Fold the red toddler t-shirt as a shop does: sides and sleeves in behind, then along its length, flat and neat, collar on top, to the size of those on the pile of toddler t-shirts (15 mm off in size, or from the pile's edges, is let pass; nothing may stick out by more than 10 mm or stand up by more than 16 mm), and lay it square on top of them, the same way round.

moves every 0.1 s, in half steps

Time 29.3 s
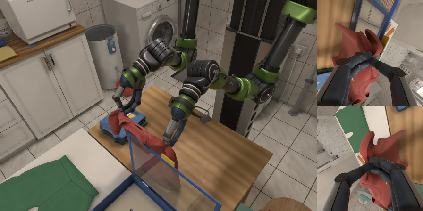C545 R463643390461582459573555540000t500497640i512506644m488507644e525655487 L501643354461582459464445425000t500503641i512495644m488492645e592655425

hold
hold
hold
hold
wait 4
R505512506 L507510505
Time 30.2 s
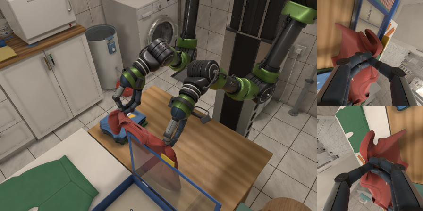C545 R462643390461582458573555540000t500497640i512506644m488507644e525655487 L501643354460582459464445425000t500503641i512495644m488492645e592655425

R511524511 L511524511
R518530518 L518530516498500500500
R522526522 L520528522
R527522528498500502500 L527524528
R529520531 L531520533498500502500
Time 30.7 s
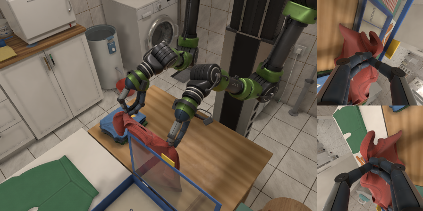C545 R466649394461582458573556539000t500497640i512506644m488507644e528657494 L504649357460582458464444425000t500503641i512495644m488492645e598657429

R534520537 L535518535
R536520539498500502500 L536520539498500502500
R536522539 L536522539
R536526539498500502500 L536526539498500502500
R536528539 L538528537
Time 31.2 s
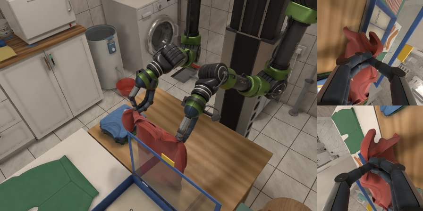C545 R473654402459581457572557539000t500497640i512506644m488507644e533659505 L512654365459581457465443426000t500503641i512496644m488492645e609659436

R536530539 L538530539
R536532537498500502500 L536532539498500500500
R536532537 L536532539498500502500
R536536537 L536534537
R536534537498500500500 L536534537498500502500
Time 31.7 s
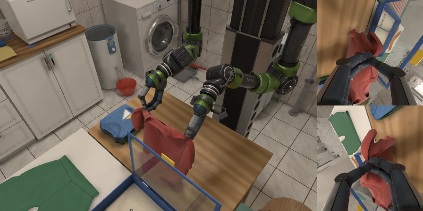C545 R481661410458580456572558538000t500497640i512506644m488507644e538660518 L520661373458580456466442427000t500503641i512496644m488492645e623659442

R533536535498500502500 L533536535
R531536535 L531536533498500502500
R531536533498500502500 L531536531498500502500
R529536531 L531536531
R529534529498500502500 L529536531498500502500
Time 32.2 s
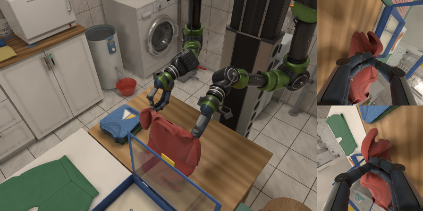C545 R488669417457578455571560537000t500497640i512506644m488507644e540658531 L526669381457578455466440427000t500503641i512495644m488492645e635658446

R527534530498500502500 L527534528498500502500
R525534528498500502500 L525534526
R523532526 L524532524498500502500
R522532522498500500500 L522532524
R520528520498500500500 L520528520498500502500
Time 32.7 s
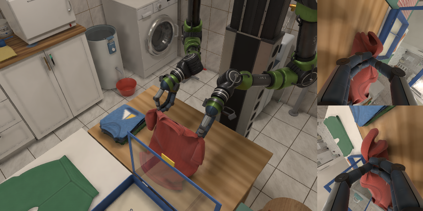C545 R493677423456577454570561536000t500497640i512506644m488507644e539656540 L532677386456577454468439428000t500503641i512495644m488492645e645655447

R513520513 L513520513498500500500
hold
hold
hold
hold
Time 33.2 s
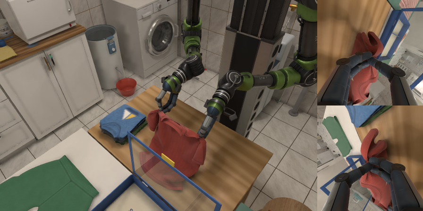C545 R495680424456577454570562536000t500497640i512506644m488507644e539656542 L533679388456577453468438429000t500503641i512495644m488492645e647654447

R500498502
hold
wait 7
R500500502498500502500
hold
hold
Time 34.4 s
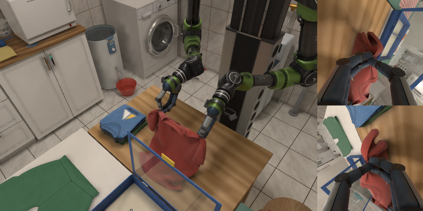C545 R495680425456576453570562536000t500497640i512506644m488507644e539656543 L533679388456577454468438429000t500503641i512495644m488492645e647654447

R502498500
hold
R504502504 L504502504
R507510509 L509510507498500502500
R513518515 L513518513
R518522518498500502500 L518524518498500502500
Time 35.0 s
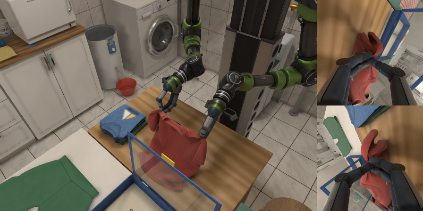C545 R496681425456576453569562536000t500497640i512506644m488507644e538655544 L534681389455576453468437429000t500503641i512495644m488492645e649654447

R520526522 L520526522498500502500
R522530524498500502500 L522528524498500502500
R525532526498500502500 L525532526498500502500
R525536528496500502500 L525536528498500502500
R527538528 L527538530496500502500
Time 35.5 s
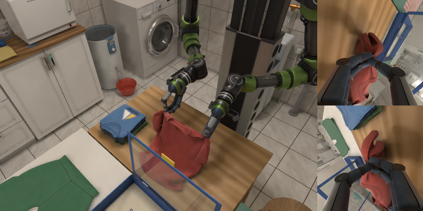C545 R501688431454575452568564535000t500497640i512506644m488507644e535653550 L539688394454575452469436430000t500503641i512496644m488492645e655651445

R529540529496500502500 L529540529496500502500
R529542531 L531544531496500502500
R529546533498500502500 L531544531
R531548533498500502500 L531546531498500502500
R531548531498500502500 L531546531498500502500
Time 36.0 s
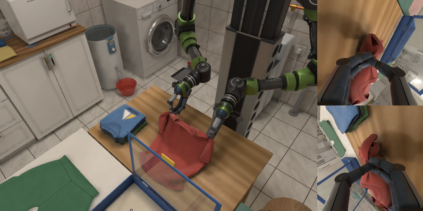C545 R507698437453573450567566533000t500497640i512506644m488507644e529651554 L546697401453573450470434431000t500503641i512496644m488492645e661649438

R531546531496500502500 L531548533496500502500
R529546533 L531548533496500504500
R531546533498500502500 L531546533
R531544533498500504500 L529544531498500502500
R529542531 L529542531498500502500
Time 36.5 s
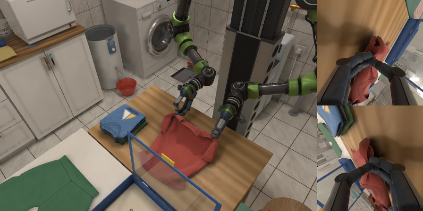C545 R514708445451570448566569531000t500497640i512506644m488507644e520650552 L553708408451570448472431433000t500503641i512496644m488492645e661648427

R529538531498500502500 L529540531498500502500
R527536530498500502500 L529536529498500502500
R527534530496500502500 L529532527
R525530528 L526530526498500500500
R525528526 L525528526498500500500
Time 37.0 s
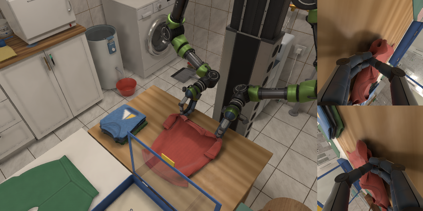C545 R520716451450568446564571530000t500497640i512506644m488507644e512651546 L559716414449568447473430434000t500503641i512496644m488492645e655648415

R522524524500502502500 L522524524498500502500
R520522520 L520520522
R516516517 L516516517498500500500
R509508509500500500500
Lt500481488
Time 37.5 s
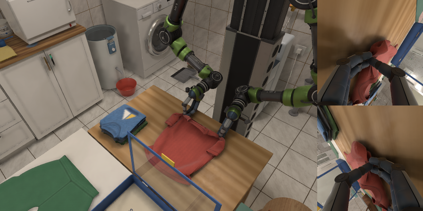C545 R524720455449567446563572529000t500497640i512506644m488507644e509652540 L563720418449567446474428435000t500503641i512496644m488492645e648649409

hold
R500500502
hold
hold
hold
R500500500
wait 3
R502498502t500515492i500486493m500485493 L502498504t500484491i500514493m500517491
R502498504t500503499i500496498m500495498 L504496504t500496498i500504498m500507497
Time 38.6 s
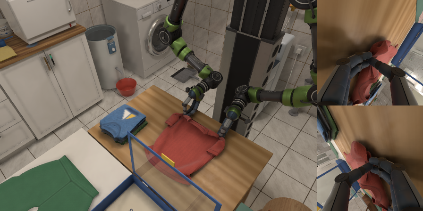C545 R524720455449567446564572529000t500497640i512506644m488507644e509652540 L563720419449567446474428435000t500503641i512495644m488492645e648649409

R504496504t500488505i500508502m500508502 L505496506t500512504i500490502m500493501
R505496506t500486505i500509502m500509502 L504496504t500513505i500490503
R505494506t500479504i500515502m500515502 L505496506t500520504i500484502m500485501
R505494506t500491502i500507501m500506501 L505494506t500508502i500493501m500493501
R504494504t500491501i500509501m500508501 L505494506t500509500i500490500m500491500
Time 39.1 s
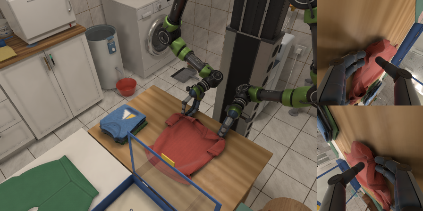C545 R525719456449567446564571529023t500479646i512519646m488519647e508652540 L564719419449567446474428435022t500521646i512482646m488481646e647649408

R504496504t500497500i500505500 L504494504t500503500i500495500m500496500
R504496504t500494500i500507500m500507500 L504496504t500507500i500492500m500493500
R505494506 L505494506i500495500
R505488508502500498500 L507490505502500498500
R505482510504500496500m500502500 L509482505504500496500
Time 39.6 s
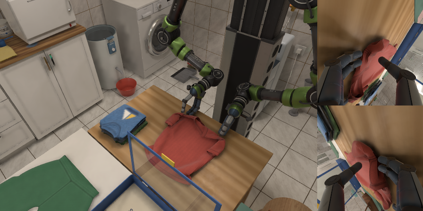C545 R526718457449568447564571530037t500472646i512526646m488526647e507652539 L565718420449568447473429435037t500528646i512473646m488474646e646649406

R505476510505500493500 L509476505507500493500
R505472510507500493500 L509472507507500493500
R503468510509500493500 L509468505509500493500
R501466508509500491500 L508466501509500491500
R499462506511500489500 L506462497511500489500
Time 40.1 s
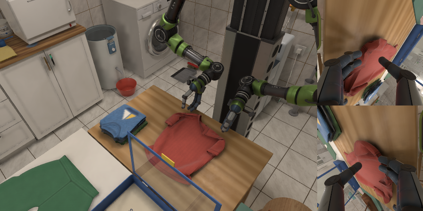C545 R527711459454574451568565534037t500472646i512527646m488527647e503649542 L567711421454574452469435430038t500528646i512473646m488473646e649646402

R494458503513500487500 L502458496513500487500
R492456499515500487500 L499454492515500487500
R488454497517500486500 L497452488515500485500
R486450495517500484500 L497452484517500484500
R481450494517500484500 L494450482517500484500
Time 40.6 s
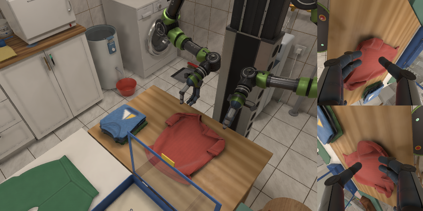C545 R525701459463585462575552541037t500472646i512527646m488527647e505646552 L567701419464585461462448423038t500528646i512473646m488473646e662642408

R481450492516500482500 L492450481519500484500
R479454488516500482500 L488452479519500484500
R479456486517500484500 L486456477517500484500
R476460484515500485500 L486460475515500487500
R474462482515500485500 L483462473515500487500
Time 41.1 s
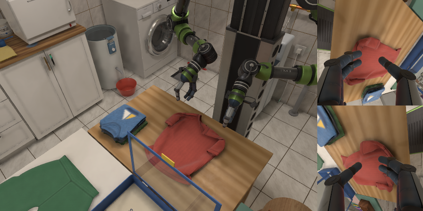C545 R520692456475593474581535547037t500472646i512527646m488527647e520646561 L564692414475593473457464417038t500528646i512473646m488473646e671642430

R472464479515500485500 L481462472515500487500
R472464477515500487500 L477464470515500487500
R470466475515500487500 L477466468515500487500
R467470473515500487500 L475470466515500487500
R467472473513500487500 L473472464515500487500
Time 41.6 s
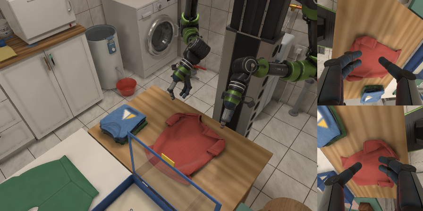C545 R514685451486598485584520550037t500472646i512527646m488527647e536651554 L560685408485598485454479414038t500528646i512473646m488473646e661649447

R467474473513500487500 L473474464513500487500
R467476471513500489500 L473476466513502487500
R467480471513500489500 L473480468511500487500
R469482473511500489500 L475482468511500489500
R472484475511500491500 L475484470511500489500
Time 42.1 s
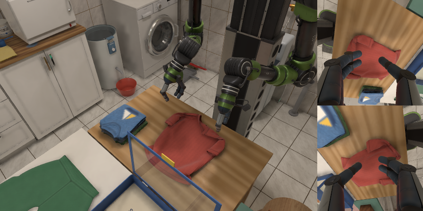C545 R507680445495600494585507552037t500472646i512527646m488527647e541657538 L554680400494600494452492412038t500528646i512473646m488473646e642656449

R476486476509500491500 L477486474509500491500
R478490478509500493500 L478490476507500491500
R480492482507500493500 L482490480507500493500
R487494489 L489494487
L495496494
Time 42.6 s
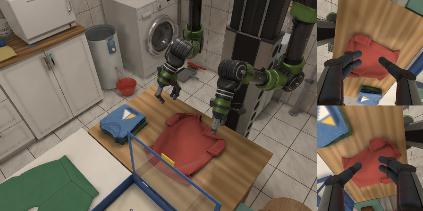C545 R502678441500600500585500552037t500472646i512527646m488527647e540659525 L549678396500600500452500412038t500528646i512473646m488473646e629659445

hold
hold
hold
R502498500
R500502500500504500500 L500502502500496500500
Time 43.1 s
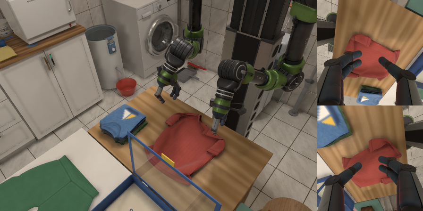C545 R502678441500600500586500552037t500472646i512527646m488527647e540659525 L549678396500600500452500412038t500528646i512473646m488473646e628659445

R502508502500510500500 L502508502500490500500
R502516504500516500500 L502516504500484500500t500499500
R503522506500520500500 L504524504500478500500
R503528506500526500500t500501500i500499500m500499500 L505528506500474500500i500501500m500501500
R503530506500530500500 L505532506500470500500
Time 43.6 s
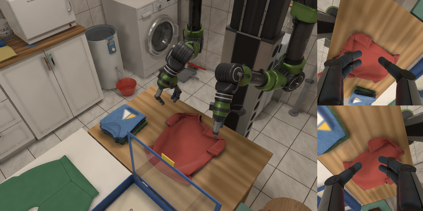C545 R502683441500600500592500539037t500473646i512526646m488527647e539659525 L550683396500600500466500406037t500527646i512473646m488474646e629659445

R503534506500534500500t500503499i500498500m500498500 L505536506500466500500t500497499i500502500
R503538508500536500500t500501500i500499500m500499500 L504538504500464500500t500499500i500501500
R503542508500540500500t500502500i500499500m500498500 L505542506500460500500t500498500i500501500m500501500
R503544508500542500500t500501500m500499500 L505544506498458500500t500495499i500504499m500504499
R503544508500544502500t500502500i500498500m500498500 L505546506498456500500t500498500i500501500m500501500
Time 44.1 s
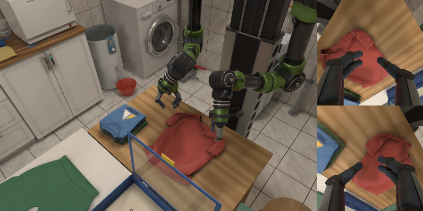C545 R503692443500600500600500510033t500475645i512525646m488524647e539659525 L551692397500600500495500400030t500523645i512476646m488476646e629659444

R503546508500546502500t500501500i500499500m500499500 L505546506500454500500t500501500m500501500
R505546508500546500500t500502500i500499500m500498500 L505548506500454500500t500499500i500500501
R503548508500546500500t500500501i500499500m500499500 L505548506500454500500t500501500
R503546508500546500500t500501500 L505548506500454500500t500499500i500501500
R503546508500546500500t500500499 L507548505500454500500t500495499i500504499m500504500
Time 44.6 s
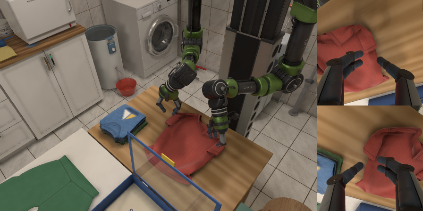C545 R503703444500600500597500474030t500476646i512523646m488523647e538659523 L551703398500600500530500405030t500523645i512477647m488476646e627659443

R503544508500544500500t500501499i500499500 L507546505500456500500t500499500i500502499m500501500
R503544508500542500500 L507544505500458500500t500495499i500505499m500504499
R503540508500540500500t500501500m500499500 L505540506500460500500t500502501i500500501m500500501
R503538506500538500500t500506499i500496499m500495499 L505538506500464500500i500499501m500500501
R503534506500534500500t500501500i500499500m500498500 L505534506500466500500t500502501i500499501
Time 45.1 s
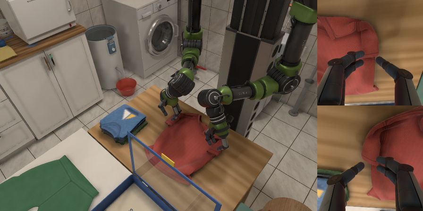C545 R503712445500600500584500445024t500480645i512521646m488521646e538660520 L552713399500600500558500419027t500522645i512479647m488478647e624659442

R505530506500530500500t500506498i500494499m500494499 L505532506500470500500
R505526506500526500500t500498501i500500501m500501501 L502526504500474500500
R502522504500522500500 L502522504502478500500
R500516504500516500500 L502516504500484500500
hold
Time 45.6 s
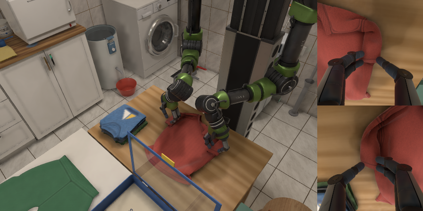C545 R504718446500600500573500431025t500478645i512520647m488521647e537660518 L553718400500600500572500430027t500522646i512479647m488478647e621660441

Ri500501500m500501500 L502502502500496500500
hold
hold
hold
R502504502 L500504500
R504508502498500498500 L502508500
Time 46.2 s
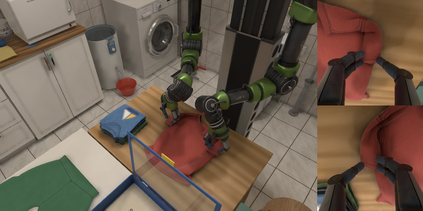C545 R504718446500600500572500431026t500478646i512521647m488521647e537660518 L553719399500600500573500431027t500522646i512479647m488478647e621660441

R504514502 L502512500502500502500
R504516502498500496500 L504514502502500504500
R504520502498500496500 L504516502504500504500
R504520502496500496500 L504516500
R502516504 L504514500502500504500
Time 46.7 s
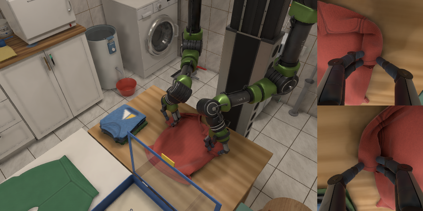C545 R505722446502600498572497431026t500478646i512521647m488521647e538660519 L553722399498600502573503431027t500522646i512479647m488478647e622660441

R502512502498500498500 L502510500
R502508502 L504506502
Lm500501500
L502502500
Li500500499
hold
Li500501500
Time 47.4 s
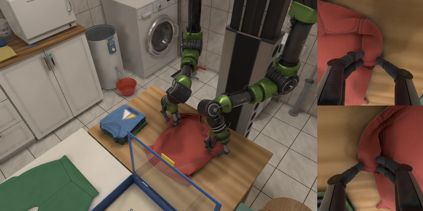C545 R505723446503600497572496431025t500478646i512521647m488521647e538660519 L553723399497600503573504431026t500522646i512479646m488478647e622659442

Rt500507498i500495499m500495499 Lt500493498i500506499m500506499
Rt500514495i500490497m500490497 Lt500485494i500512496m500512496
Rt500518493i500486495m500486495 Lt500480491i500516494m500516494
Rt500516493i500487495m500486495 Lt500483493i500514495m500515495
Rt500510496i500491497m500490497 Lt500490496m500509497
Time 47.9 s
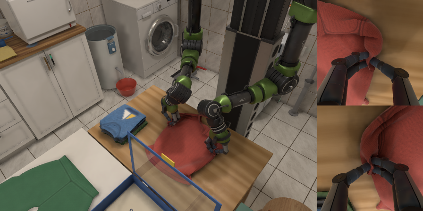C545 R505724446503600497572496431000t500493640i512510643m488510643e538660519 L553724399497600503573504431002t500508641i512489643m488489644e622660442

Ri500492498m500492498 Lt500490496i500510497m500510497
Rt500508497m500492498 Lt500487494i500512496m500512496
Rt500511495i500489496m500489496 Lt500484492i500515494m500515494
Rt500518490i500484493m500484493 Lt500481490i500517493m500517493
Rt500519489i500483492m500483492 Lt500480489i500518492m500517492
Rt500520489i500483492m500483492 Lm500517492
Ri500483492 Lm500518492
Li500518492
Ri500482492m500483492
Lt500479488
Rm500482492 L502500502
R500494504498500498500 L504496500502500502500m500518491
R499490506495500494500t500520488 L506490499505500506500
R495484511491500493500 L510484497509500509500
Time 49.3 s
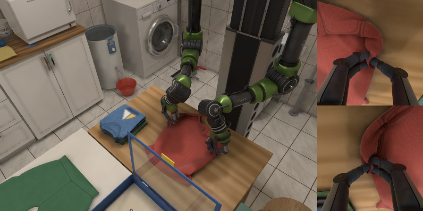C545 R505723447504600496572494431000t500494641i512508644m488508644e538660520 L554723399496600504572506431000t500508641i512491644m488491644e623659442

R493480513489500491500t500521488 L512480495509502511500
R493478515489500489500 L514478495511500511500
R493476513489500487500 L514476495511500511500
R493476513489500487500i500482491m500482491 L513476493511500513500i500519491
R493476513489500489500 L513476493511500513500
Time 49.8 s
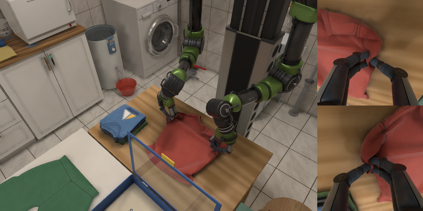C545 R503718449513598488571482432000t500494641i512508644m488508644e540659524 L556718398487598513571518432000t500507641i512491644m488491644e626659445

R495480513489500491500 L514480495509500509500
R497484510491500493500 L510484497507500507500
L506490499
hold
R500498502
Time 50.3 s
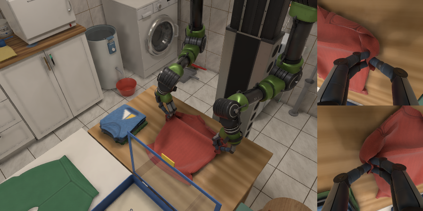C545 R502715450518597482570474433000t500494641i512508644m488508644e542659526 L558715397482597517570525433000t500507641i512491644m488491644e628659446

hold
hold
hold
hold
R501496506496504496500 L506494499502496504500
R499492510493508493500 L512492497505492508500
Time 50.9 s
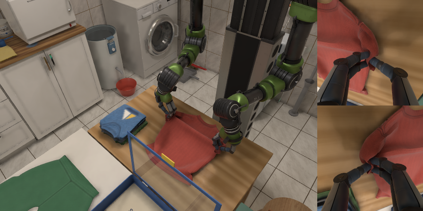C545 R502715451519597482570474433000t500494641i512508644m488508644e542659527 L558715397481597518570526434000t500507641i512491644m488491644e628659447

R497488514489514491500 L518488496507488511500
R498488518487516491500 L520488496509486511500
R498490520485518489500 L524490498509484513500
R498490522485520487500 L524490496511482513500
R498492522483522486500 L526492498511480515500
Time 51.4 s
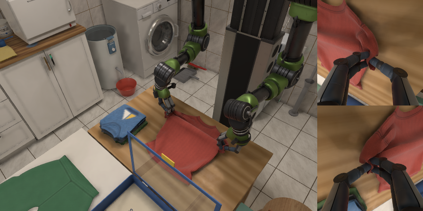C545 R502713454523592470558462428000t500494641i512508644m488508644e546658530 L562713396470593522574537444000t500507641i512491645m488491644e630658451

R500494522483524486500 L526494498512480517500
R500496522483522488500 L528496497512480517500
R502500522485522489500 L526498500512478517500
R502504522485520493500 L526502500509478515500
R504508522485520493500 L524506502507480515500
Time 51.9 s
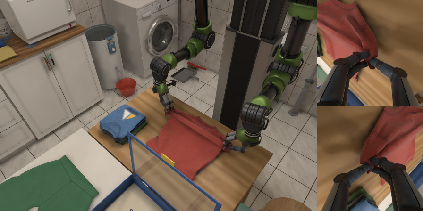C545 R502712458525585454542448426000t500495641i512508644m488508644e554656534 L567712396455586524576551460000t500506641i512491645m488491644e631657458

R504512520486518495500 L524512502505480516500
R504514520487518495500 L522514502503480514500
R504518518487516495500 L520518502503482512500
R505518516489516495500i500481491 L516516502503484512500
R505520514489514495500 L510512503
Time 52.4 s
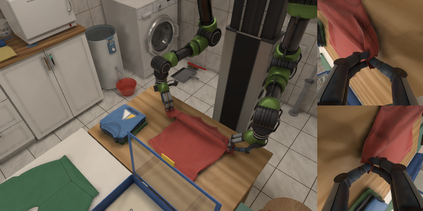C545 R503716462522579442529438427000t500495641i512508644m488508644e561654536 L571715396443579520575561473000t500506641i512491645m488491644e631655465

R505518512492514497500
R503514508494508499500
Rm500481491
hold
hold
Rt500520488
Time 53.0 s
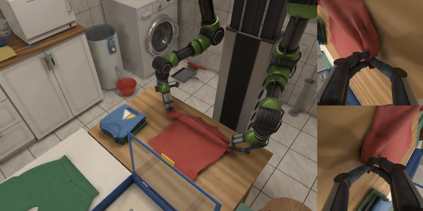C545 R503718463520576438524435428000t500495641i512508645m488508645e565653536 L571716396441579519574562475000t500506641i512491645m488491644e631655466

hold
R500500500502498500500 L502502500500502500500
R498502498504494500500 L502504498500504498500
R496504496506490501500 L502510496500508496500
R494506497508486503500 L499512494497510494500
R491506495510484503500 L499516494497512492500
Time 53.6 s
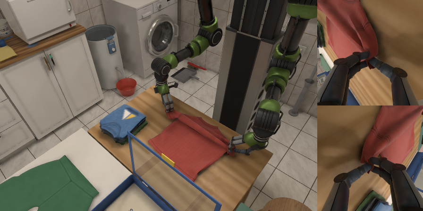C545 R503719462523579443529438427000t500495641i512508645m488508645e562654536 L572718395444580521575560471000t500506641i512491645m488491644e630655465

R491508495510482503500 L499516494497512492500
R493508495510482503500 L499516494497512492500
R494506497508486503500 L501512494497510494500
R496502498506490503500t500517490i500484492m500484492 L502508496t500483491i500516492m500516493
R496500500t500506498i500492497m500493497 L502502498t500494498i500507497m500507497
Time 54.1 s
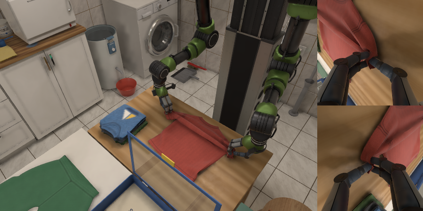C545 R501721461527583451539444427000t500495641i512509645m488508645e557656533 L571721394449583524575556465000t500506641i512491645m488491645e630656461

R496496502t500489503i500507501m500508501 L502496496t500510503i500494501m500493501
R494496503t500488504i500507502m500508502 L504494496t500511504i500494502m500493502
R494494503t500482504i500513501m500515502 L504494496t500518504i500486502m500487502
R496496500t500491502i500507501m500507501 L502496496t500508502i500493501m500494501
R496496500t500491500i500509500m500509500 L502496496t500509500i500491500m500491500
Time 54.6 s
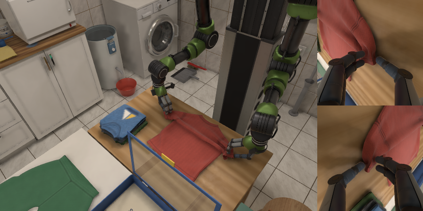C545 R500720462527583451539444427024t500478646i512520647m488520647e557656533 L572720393449583524575556465025t500522646i512480647m488480647e629656461

R496496502t500495500 L502494496
R494492505502498500500 L503490494500502498500t500504500
R490486505504496502500 L505486489497506494500
R485480507509494505500 L507482485495508490500
R483476508511492507500 L508478483495510488500
